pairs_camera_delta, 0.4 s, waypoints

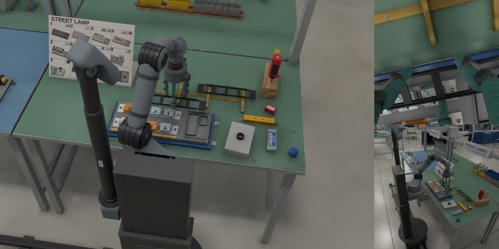R -54 -120 1889, -3 65 76, 93 -27 26, 81. Base. Camera 1453, 3 -65 -76

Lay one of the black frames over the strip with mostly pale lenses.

position x=-90 y=+18 z=-15 rotation rx=-0.3 ry=-0.2 rz=+0.0 grip=-8
